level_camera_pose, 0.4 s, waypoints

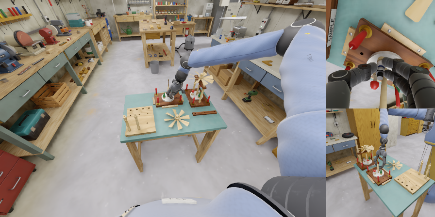R 79 615 765, -16 93 33, -80 7 -59, 10, tips 0 -18 176, 15 11 176, -15 18 178. Base. Camera 698, 0 71 70, 100 0 0
R520654441484593533420507441010t500500500i500500500m500500500 B500500500

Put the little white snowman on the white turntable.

R520654441484593533420507441000t500506498m500490496
